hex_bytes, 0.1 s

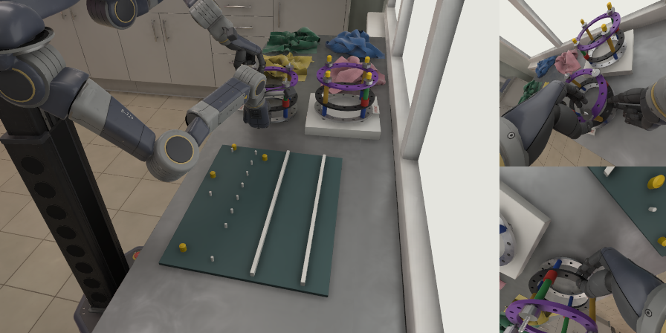R 27 588 1035, 19 31 93, -6 95 -30, 0, tips 14 39 123, 23 54 125, 6 53 126, -10 43 56, -22 42 51. L -21 493 1073, 0 100 -1, -89 0 -45, 35, tips 15 -22 124, 23 -72 126, 6 -72 125, -10 -41 66, -22 -39 60. Base. Camera 641, -3 62 79, 100 4 0

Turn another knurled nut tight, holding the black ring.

805802800800800800FFF8008008008008008008008008008008008008008008007FD803815807803616A10800800800800800800800800800800800800800800800800800800
